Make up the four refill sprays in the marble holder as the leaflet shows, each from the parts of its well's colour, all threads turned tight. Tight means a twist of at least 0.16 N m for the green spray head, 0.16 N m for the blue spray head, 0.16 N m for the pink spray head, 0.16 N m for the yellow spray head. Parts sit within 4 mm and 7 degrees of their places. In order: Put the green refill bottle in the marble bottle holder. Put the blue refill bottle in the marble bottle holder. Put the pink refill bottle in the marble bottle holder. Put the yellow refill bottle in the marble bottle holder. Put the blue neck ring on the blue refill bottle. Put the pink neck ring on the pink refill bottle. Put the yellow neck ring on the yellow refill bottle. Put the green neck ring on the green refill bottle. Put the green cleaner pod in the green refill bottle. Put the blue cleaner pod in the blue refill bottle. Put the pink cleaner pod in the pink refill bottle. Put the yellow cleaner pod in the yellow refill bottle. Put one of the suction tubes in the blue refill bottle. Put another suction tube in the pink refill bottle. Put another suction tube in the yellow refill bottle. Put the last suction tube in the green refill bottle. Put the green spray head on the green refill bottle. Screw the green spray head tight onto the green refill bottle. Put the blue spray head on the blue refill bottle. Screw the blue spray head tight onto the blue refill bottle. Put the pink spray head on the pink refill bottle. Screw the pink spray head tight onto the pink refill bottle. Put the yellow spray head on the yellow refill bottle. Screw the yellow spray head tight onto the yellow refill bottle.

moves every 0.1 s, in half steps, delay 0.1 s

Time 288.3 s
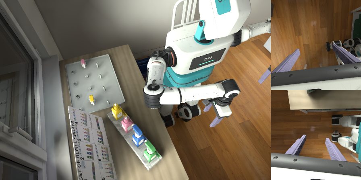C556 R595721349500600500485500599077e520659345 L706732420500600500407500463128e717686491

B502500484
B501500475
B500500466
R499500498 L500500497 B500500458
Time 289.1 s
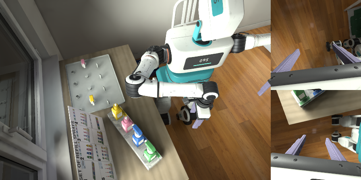C556 R572721348500600500507500600077e501660359 L697732392500600500401500484128e722686463

L499500498 B500500427
B500500424
B500500422
B500500420
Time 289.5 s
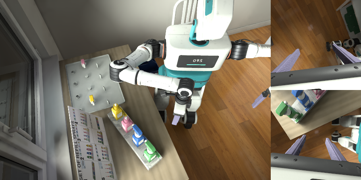C556 R549721353500600500529500596077e482660380 L681732368500600500400500507128e721686432

B500500420
B500500421
B500500424
B500500427
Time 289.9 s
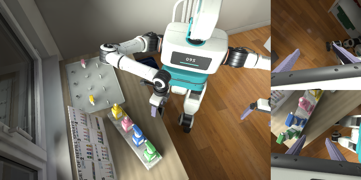C556 R526721365500600500552500586077e468660407 L657732347500600500405500531128e713686399

B500500431
B500500436
B500500442
B500500449
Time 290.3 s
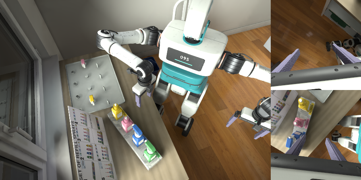C556 R510721378500600500568500573077e461660433 L634732334500600500414500550128e698686373

B500500456
L503500500 B500500465
R502500499 B500500474
B500500482
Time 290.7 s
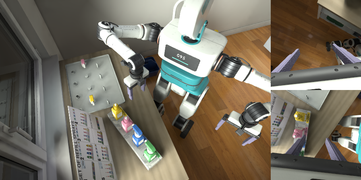C556 R501721388500600500577500564077e460660450 L620732329500600500421500561128e687686358

R502500499 L501500502 B500500491
hold
hold
hold
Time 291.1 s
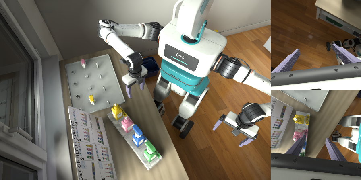C556 R500721390500600500578500562077e460660454 L617732328500600500422500563128e684686355

hold
R471504511500518500468
R442510524500536500500
R422514534500548500500
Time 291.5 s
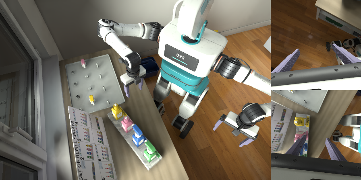C556 R496721392500600500584500554077e459660455 L617732328500600500422500563128e684686355

R410516538500556500500
R404516538500560500500
R405516539500560500500
R406516544501560502500e493512563
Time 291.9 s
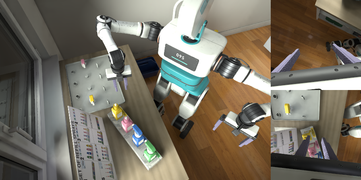C556 R476725400501600500599499514045e455664470 L617732328500600500422500563128e684686355

R407516548501562502500e496512561
R410514548501562502500e497516559
R411516553501562502500e499520555
R415516557501562502500e502520556
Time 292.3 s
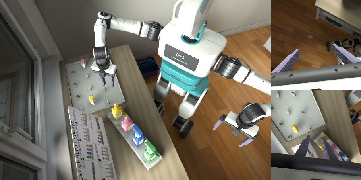C556 R456728411501600500595499467045e454668484 L617732328500600500422500563128e684686355

R416518562501564502500e505518556
R417516563500564503500e506518552
R421516565500564503500e508516548
R425518570500564500500
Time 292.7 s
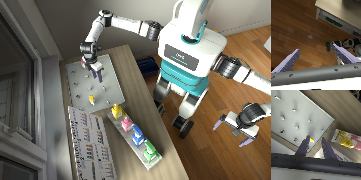C556 R435733427500600500563500422045e455673499 L617732328500600500422500563128e684686355

R428518573500564500500
R432518577501564502500
R434516578501564502500
R437516581501564502500
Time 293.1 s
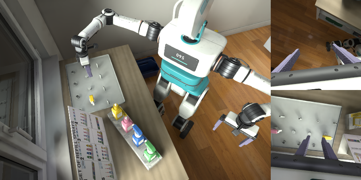C556 R420737444500600500518500402045e458678509 L617732328500600500422500563128e684686355

R440516584501564502500
R444518586501564502500
R448518587500564500500
R450516590500562500500
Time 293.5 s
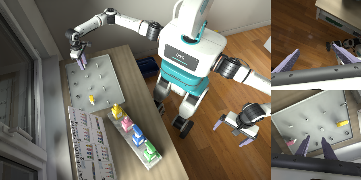C556 R409740460500600500475500403045e460680514 L617732328500600500422500563128e684686355

R454516592501562502500
R458516594501560502500
R463516596501560502500
R465518596501558502500
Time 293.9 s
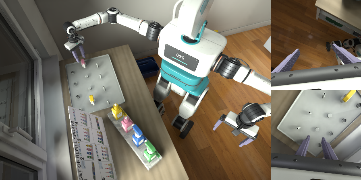C556 R400744481500600499433500426045e463683520 L617732328500600500422500563128e684686355

R466524593501556502500
R470540582500550500500
R475556567500542500500
R483572548503530500500
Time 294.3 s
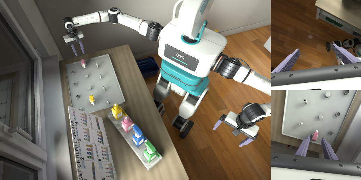C556 R393751501500600499409500459045e465684522 L617732328500600500422500563128e684686355

R490578529501516502500
R495564512501506502500
R497544503501502502500
R499522498
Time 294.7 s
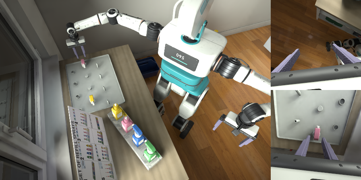C556 R391767506500600500405500470045e463686520 L617732328500600500422500563128e684686355

R500506500
hold
R500500500
R500504500
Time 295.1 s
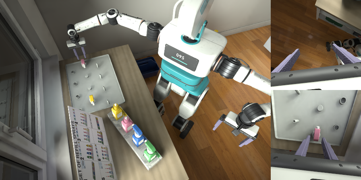C556 R391768506500600500405500470045e464686520 L617732328500600500422500563128e684686355

R497520500500498500500
R494538499500496500500
R496546498
R499544498
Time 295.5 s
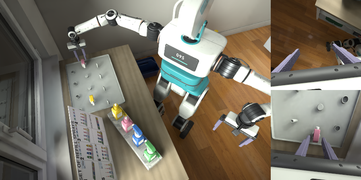C556 R390775506500600500405500468045e462687517 L617732328500600500422500563128e684686355

R500534500
R498524501
R500512500
hold
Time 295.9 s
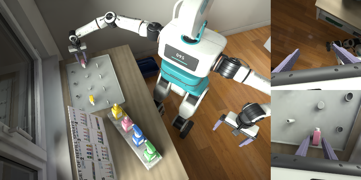C556 R390780506500600500405500468045e461688515 L617732328500600500422500563128e684686355

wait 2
R500500500500500500460
R500500500500500500460
R500500500500500500460
hold
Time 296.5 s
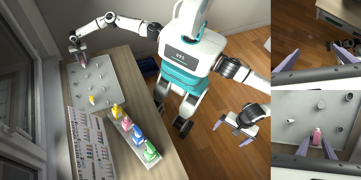C556 R390780506500600500405500468041e461688516 L617732328500600500422500563128e684686355

R500500500500500500470
hold
R500496500
R499474498500498500500
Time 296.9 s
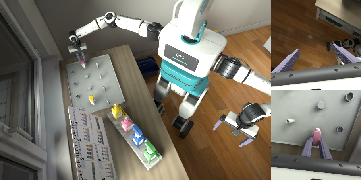C556 R390780506500600500405500468023e461688516 L617732328500600500422500563128e684686355

R501446494500496500500
R507424481499490498500
R513414466499480498500
R519424445500466500500
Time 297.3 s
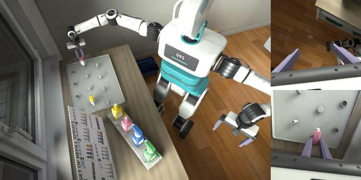C556 R391767503500600500407500462023e463686519 L617732328500600500422500563128e684686355

R527440426500454500500
R533458411502446499500
R533470405502442499500
R533474402499442498500
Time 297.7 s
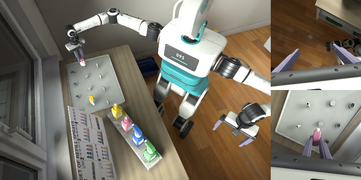C556 R397755486499600501427500432023e464685521 L617732328500600500422500563128e684686355

R537474404499442498500
R540474404499440498500
R540476407499440498500
R542476406499440498500e483484467 Le500502500
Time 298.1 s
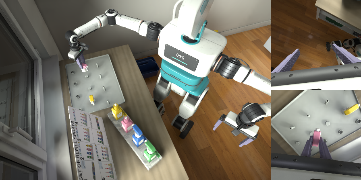C556 R405749465500600500465500406023e461684516 L617732328500600500422500563128e684686355

R546476408500440500500e485484466
R547472409500440500500e484484459
R549476412499440498500e483482454
R549474412499440498500e486482455
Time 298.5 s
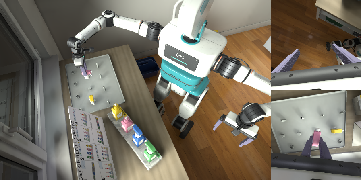C556 R415744445499600500511501401023e457680508 L617732328500600500422500563128e684687355

R554474414499440498500
R556474414500440500500
R558474416500440500500
R559474417499440498500
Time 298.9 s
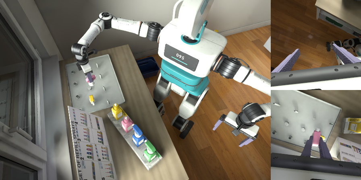C556 R427738425499600500554501416023e454677497 L617732328500600500422500563128e684687355

R560474419499440498500
R564474421500440500500
R566474422500440500500
R566474422499442498500
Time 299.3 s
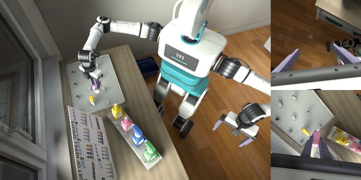C556 R440732407500600500586501450023e453673483 L617732328500600500422500563128e684687355

R567474424499442498500e508480431
R569476427498440501500e512476433
R572474427498440501500
R575474430499442498500
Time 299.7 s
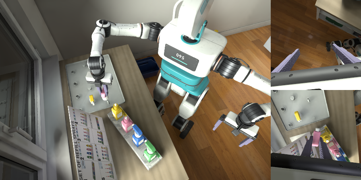C556 R455727391499600500600501494023e454669467 L617732328500600500422500563128e684687355

R576476432499442498500
R574476433500442500500
R576480435500444500500
R570502440499448498500
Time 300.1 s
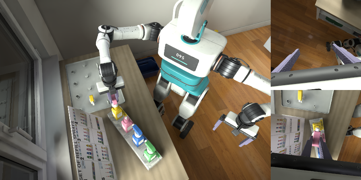C556 R472721375500600500593500538023e459666451 L617732328500600500422500563128e684687355

R559526449499456498500
R534538469498474501500
R513538487498490501500
R502524499
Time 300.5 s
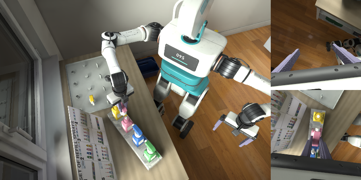C556 R483728366499600500579500561023e465669439 L617732328500600500422500563128e684687355

R498508501499500498500
hold
hold
R508502491
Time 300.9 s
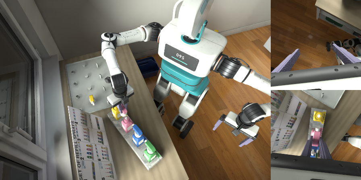C556 R482729366500600499579500561023e464669439 L617732328500600500422500563128e684687355

R513504481
R516504479
R515504480
R508512488
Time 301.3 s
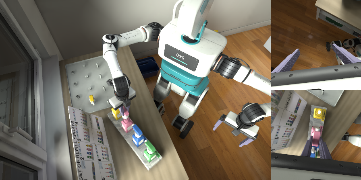C556 R485730363500600500579500561023e466670436 L617732328500600500422500563128e684687355

R502522496499500498500
R500526500
R500526500
R500516500
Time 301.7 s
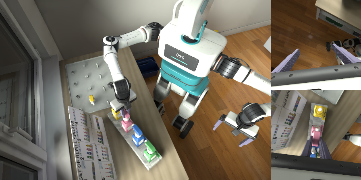C556 R486734362501600499579500561023e467672435 L617732328500600500422500563128e684687355

hold
hold
R500508500
R500514500
R500510500
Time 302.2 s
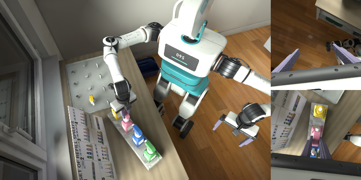C556 R486736361501600499579500561023e466673435 L617732328500600500422500563128e684687355

hold
hold
R500506500
R500512500500508500500
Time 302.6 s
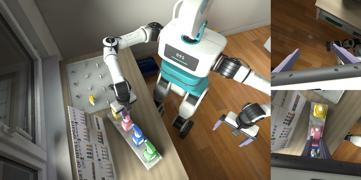C556 R486738361501600499579500561023e466674435 L617732328500600500422500563128e684687355

R500508500500546500500e502494499
R500504500500586500500e501488502
R500504500500602500500
R500504500500606500500
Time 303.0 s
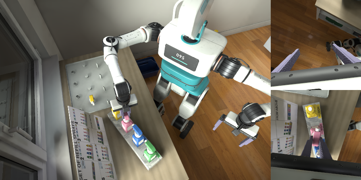C556 R486739361500600499598500522023e467673435 L617732328500600500422500563128e684687355

R500504500500608500500
R501504502500608500500
R501504502500608500500
R500504500499608498500
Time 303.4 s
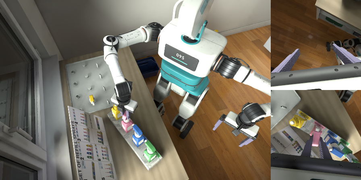C556 R486739362499600499583500444023e467671435 L617732328500600500422500563128e684687355

R500504500499608498500
R502502499500608500500e504488499
R502502499500608500500
R502502499499606498500
